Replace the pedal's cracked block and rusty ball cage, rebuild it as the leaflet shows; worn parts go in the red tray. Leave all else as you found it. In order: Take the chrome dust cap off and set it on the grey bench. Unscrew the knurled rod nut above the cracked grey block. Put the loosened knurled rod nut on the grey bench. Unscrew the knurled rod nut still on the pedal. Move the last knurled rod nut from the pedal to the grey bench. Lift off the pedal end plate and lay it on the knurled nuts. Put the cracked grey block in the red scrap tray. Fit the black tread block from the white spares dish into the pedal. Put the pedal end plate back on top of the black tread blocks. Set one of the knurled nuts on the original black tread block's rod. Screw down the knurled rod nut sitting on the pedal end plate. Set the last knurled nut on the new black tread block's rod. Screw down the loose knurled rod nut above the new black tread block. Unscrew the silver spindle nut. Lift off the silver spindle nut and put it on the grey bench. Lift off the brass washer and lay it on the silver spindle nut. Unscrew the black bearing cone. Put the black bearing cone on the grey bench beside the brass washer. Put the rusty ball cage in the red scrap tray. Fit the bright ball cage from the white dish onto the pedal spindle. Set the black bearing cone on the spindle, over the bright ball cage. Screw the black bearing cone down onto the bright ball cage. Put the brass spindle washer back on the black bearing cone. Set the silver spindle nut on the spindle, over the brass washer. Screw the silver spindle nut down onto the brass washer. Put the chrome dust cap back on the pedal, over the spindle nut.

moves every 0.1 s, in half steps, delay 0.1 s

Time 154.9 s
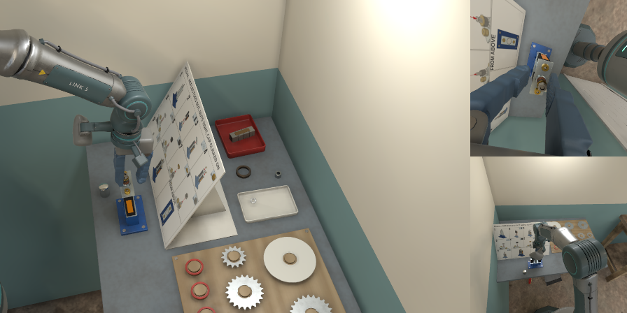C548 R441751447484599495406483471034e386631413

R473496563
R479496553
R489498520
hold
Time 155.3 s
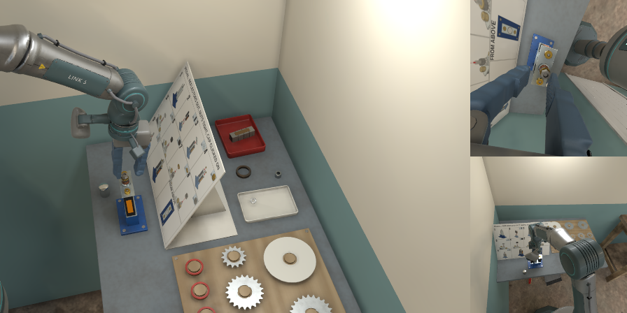C548 R438751455484599495406483471034e385632416

hold
R496496495500490500500
R494498495500478500500
R494498494500470500500
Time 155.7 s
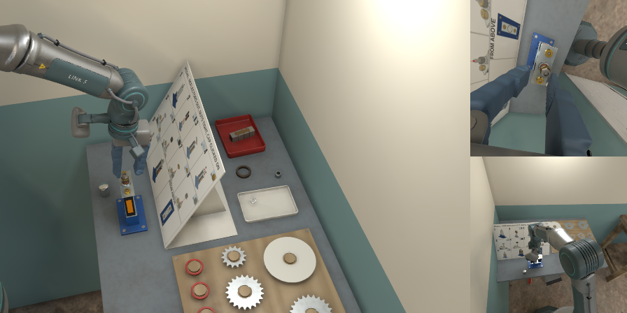C548 R438751454484598494407483467034e384632416

R493498492500468500500
R493498492500472500500
R496498495500476500500
R504498501500484500500
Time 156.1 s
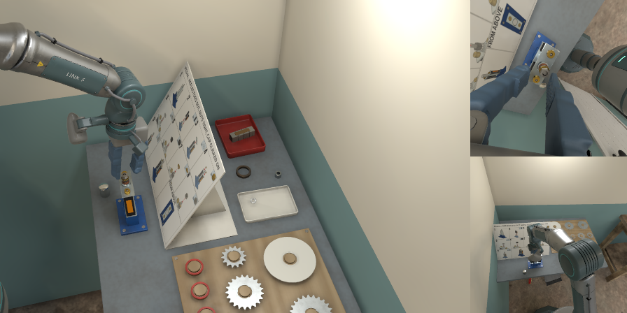C548 R437751453485598491416483448034e384631417

R515498502500490500500
R534498473
R550498445501496498500
R545498442501494496500
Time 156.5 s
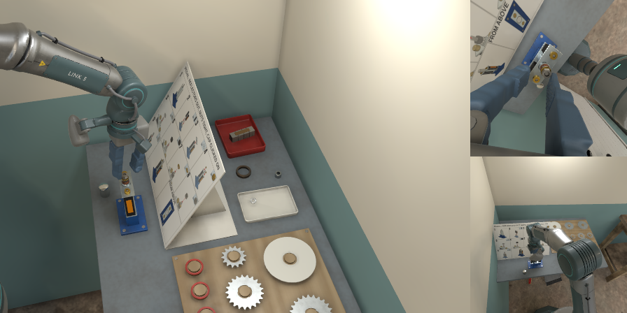C548 R439751452484598490420481443034e387633416

R514500471501494496500
R474500518498494494500
R451496553
R467494550499494496500
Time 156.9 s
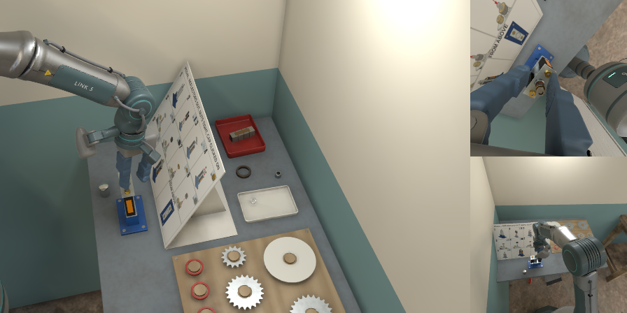C548 R442752447485598490422482440034e386632415

R500496519
R535498472502496501500
R554498446502496499500
R548500445501494498500
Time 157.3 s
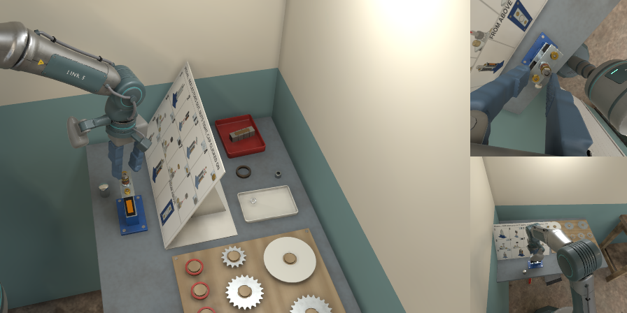C548 R438751453485598489424481438034e385632417

R515500473501494498500
R474500516499494498500
R450496547499496498500
R458494540
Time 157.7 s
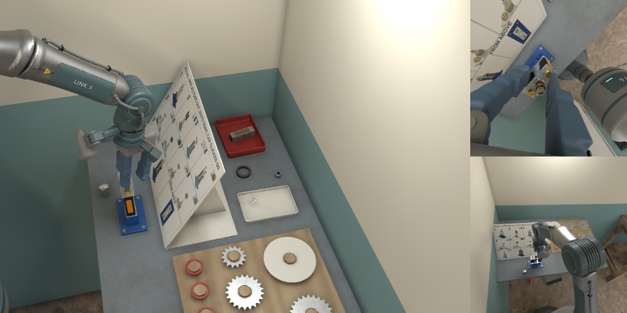C548 R441752449486598489427482434034e384631416

R481496514
hold
hold
R499498498500498500500
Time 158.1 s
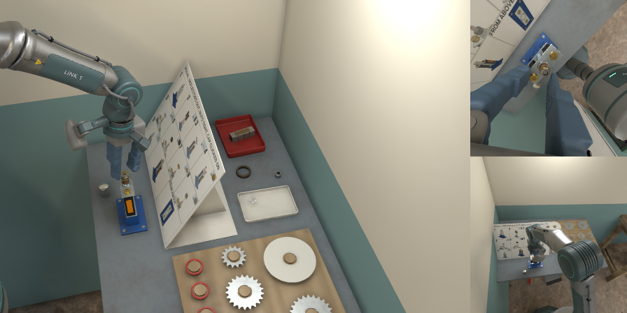C548 R437751453487598489427483434034e383631417

hold
R502498493500516500500
R511498482500548500500
R519498480499556498500
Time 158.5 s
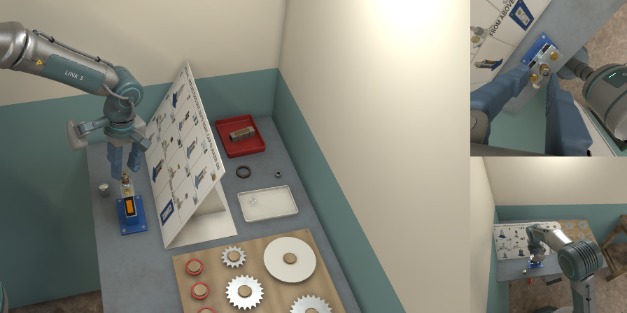C548 R438751452486598489422482440034e384631416

R520498490
R508496512500510500500
R497496532
R490496536
